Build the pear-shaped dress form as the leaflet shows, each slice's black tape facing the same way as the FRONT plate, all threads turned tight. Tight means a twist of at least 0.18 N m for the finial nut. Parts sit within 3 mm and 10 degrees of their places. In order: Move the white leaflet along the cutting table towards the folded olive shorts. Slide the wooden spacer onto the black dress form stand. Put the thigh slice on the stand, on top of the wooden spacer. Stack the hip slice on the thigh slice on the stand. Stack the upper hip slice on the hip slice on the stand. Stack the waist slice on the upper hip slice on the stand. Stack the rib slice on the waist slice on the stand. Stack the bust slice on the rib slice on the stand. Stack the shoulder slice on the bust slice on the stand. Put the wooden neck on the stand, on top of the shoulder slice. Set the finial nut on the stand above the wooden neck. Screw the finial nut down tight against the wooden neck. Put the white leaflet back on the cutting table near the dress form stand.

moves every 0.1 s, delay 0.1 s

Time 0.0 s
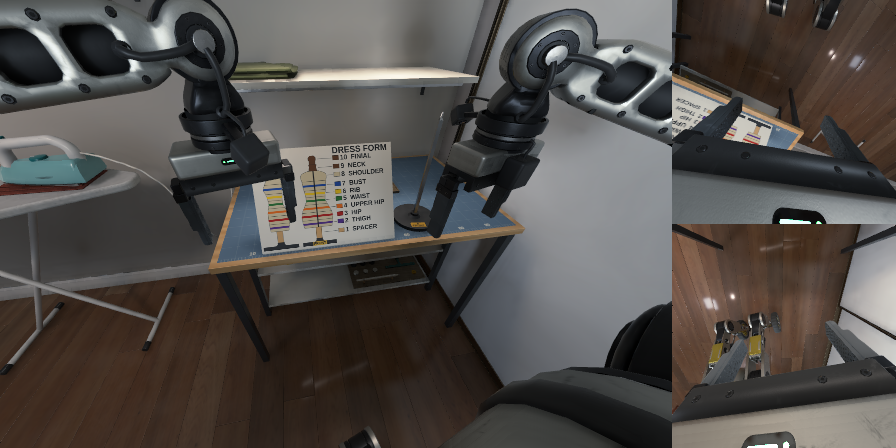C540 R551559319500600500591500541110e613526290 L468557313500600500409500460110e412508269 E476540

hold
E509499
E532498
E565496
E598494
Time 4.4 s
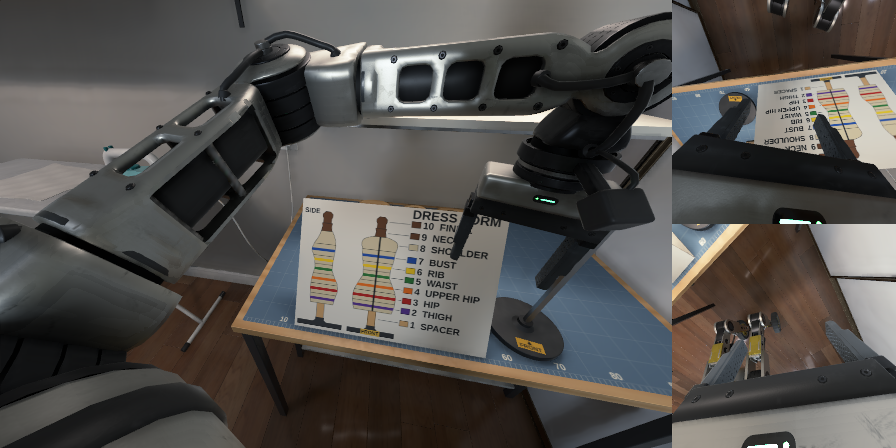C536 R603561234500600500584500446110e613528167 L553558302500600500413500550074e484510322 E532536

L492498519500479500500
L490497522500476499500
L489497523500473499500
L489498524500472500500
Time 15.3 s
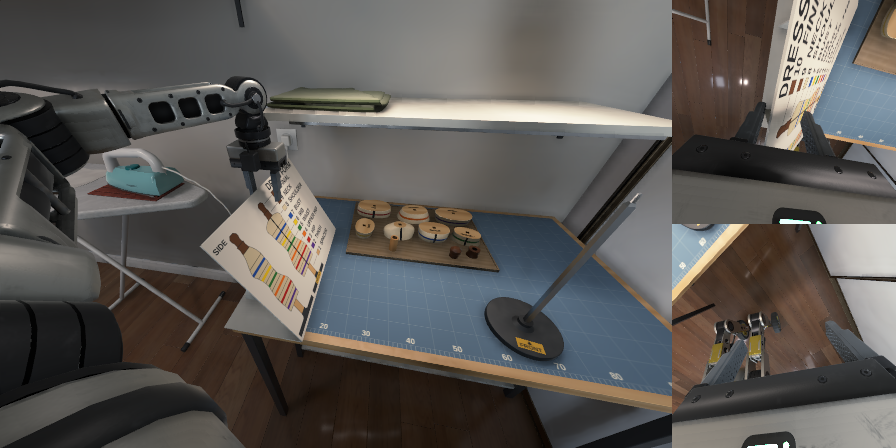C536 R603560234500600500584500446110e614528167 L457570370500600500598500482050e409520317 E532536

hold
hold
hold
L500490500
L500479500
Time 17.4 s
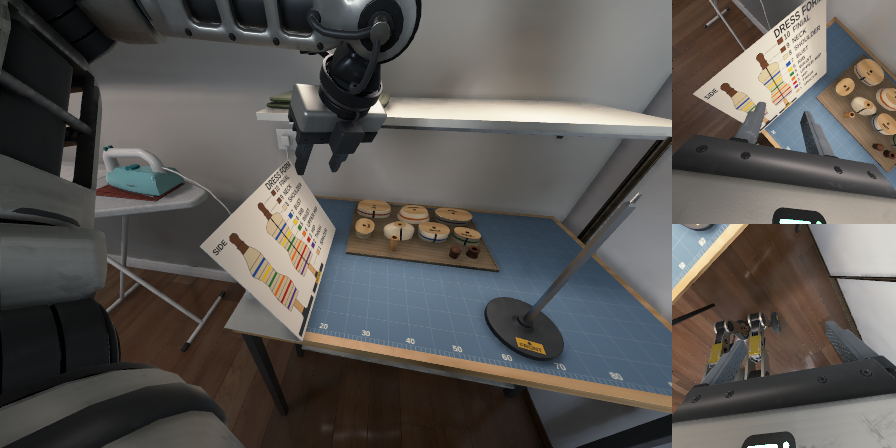C536 R603560234500600500584500446110e613528167 L492538339468583545589510544050e438489316 E532536

L500500500
hold
E499498
E495484
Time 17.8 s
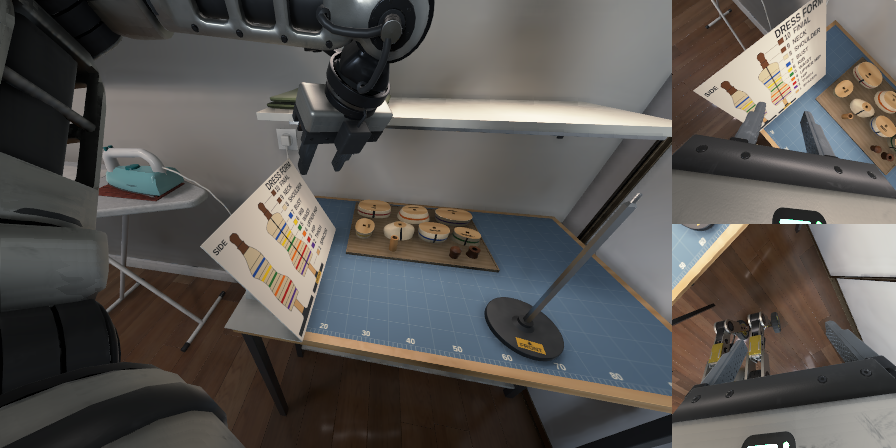C536 R603560234500600500584500446110e614528167 L493537338467582546589510545050e439488316 E532536

E488464
E483450
E485455
hold
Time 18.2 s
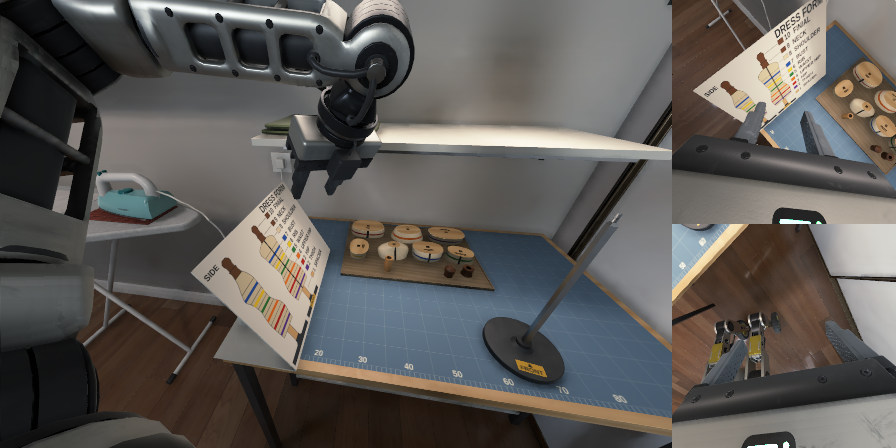C530 R603563238500600500586500450110e616530170 L489540338465583545587510549050e436491313 E530530

hold
hold
hold
hold
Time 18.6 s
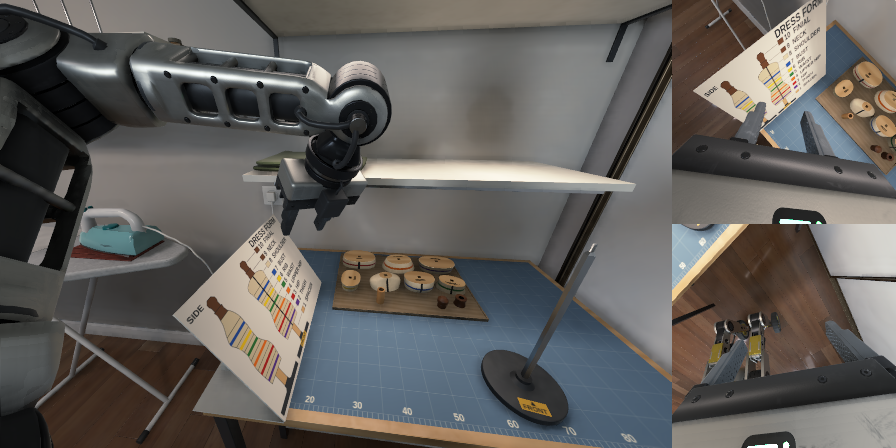C524 R603565241500600500588500452110e618533174 L485542337464583543585510551050e433493310 E528524

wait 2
R500502500 L500502500
R500506500e500506500 L500506500e500505499
R500512500e500512500 L500512500e500511499
R500518500e500518500 L500518500e500517499
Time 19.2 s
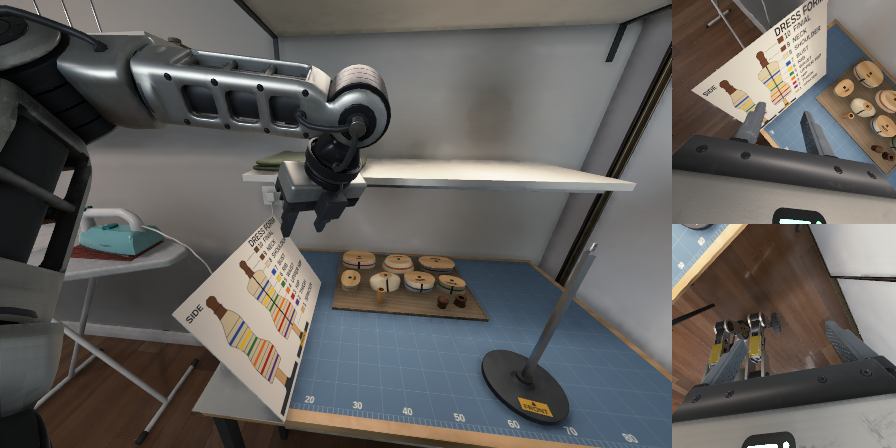C524 R603566241500600500588500452110e618532174 L485543337464583543585510551050e433492310 E528524

R500522500e500521500 L500523500e500521501
R500525500e500523499 L500526500e501523502
R500525500e500523499 L500524500e500522501
R500522500e500522500 L500522500e500521500
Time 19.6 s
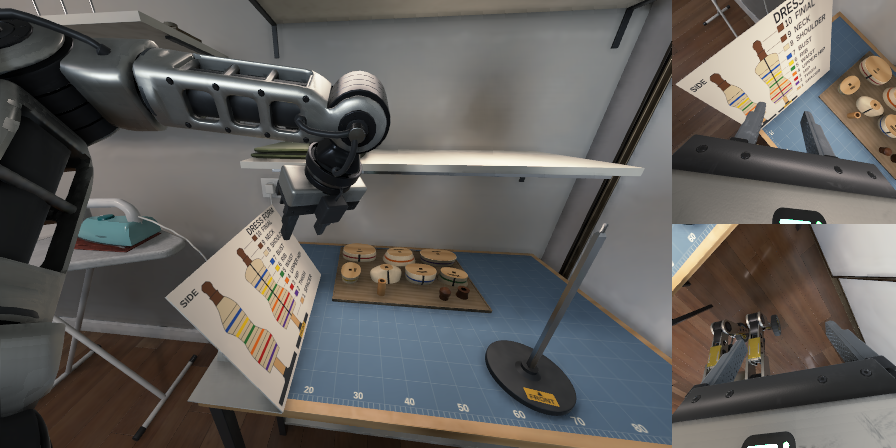C524 R603567241500600500588500452110e618532174 L485544337464583543585510551050e433492311 E528524

R500520500e500521500 L500520500e500521500
R500521500e500520500 L500521500e500521500
R500520500e500520500 L500520500e500520500
R500519500e500520500 L500520500e500520500
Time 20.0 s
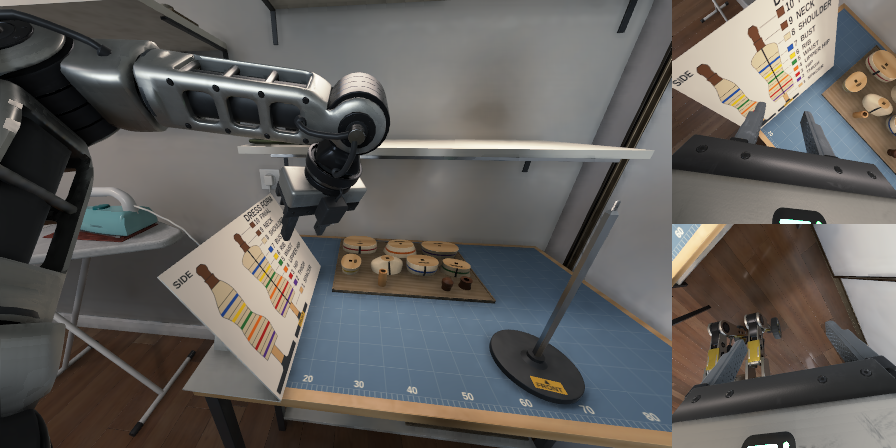C524 R603567241500600500588500452110e618532173 L485545337464583543585510551050e433492311 E528524

R500519500e500520500 L500518500e500520500
R500520500e500520500 L500519500e500520500
R500520500e500520500 L500520500e500520500
R500520500e500520500 L500520500e500520500
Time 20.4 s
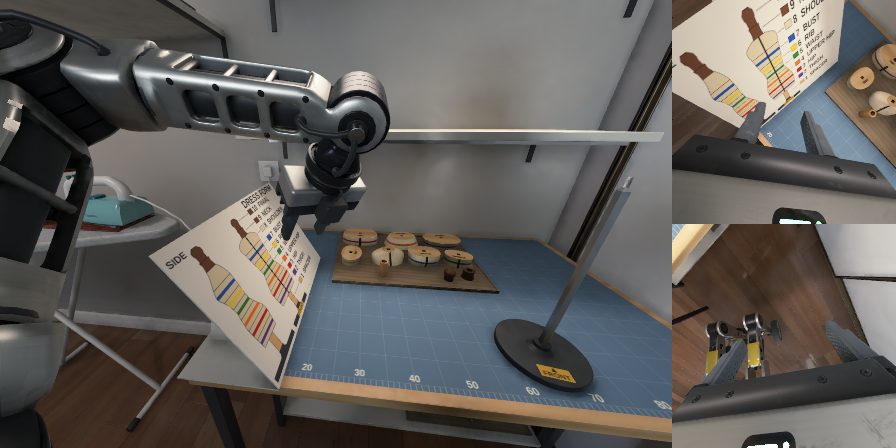C524 R603567241500600500588500452110e618532174 L485544337464583544585510551050e433493311 E528524

R500520500e500520500 L500520500e500520500
R500519500e500520500 L500519500e500520500
R500520500e500520500 L500520500e500520500
R500519500e500519500 L500519500e500519499
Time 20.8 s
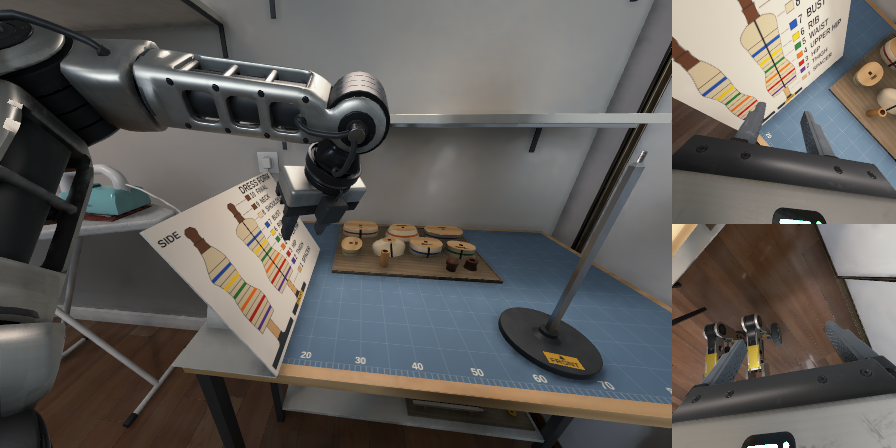C524 R603567241500600500588500452110e618532174 L485544337464583544585510551050e433493311 E528524

R500516500e500518500 L500516500e500519498
R500510500e500514501 L500511500e500515498
hold
R500501500
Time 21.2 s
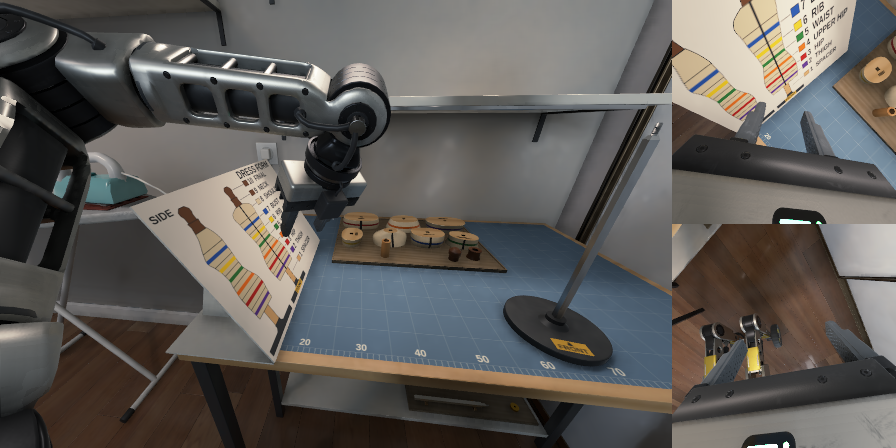C524 R603565241500600500588500452110e618532174 L485542337464583544585510551050e433493310 E528524

hold
hold
hold
hold
B506500492
